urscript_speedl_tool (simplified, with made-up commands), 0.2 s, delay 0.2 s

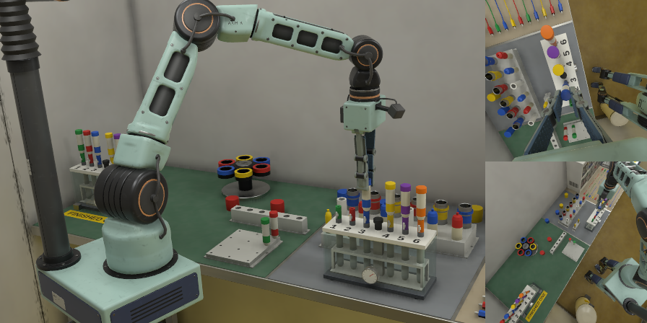R 232 531 1380, -1 100 -1, -53 -1 -85, 20. Base. Camera 1640, -2 32 95, 100 7 0

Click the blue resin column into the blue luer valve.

speedl(in_tool([0.001, -0.003, 0.038, 0.00, 0.00, 0.00]), a=5)
rq_move(254)
set_base([0.000, 0.000, 0.00])
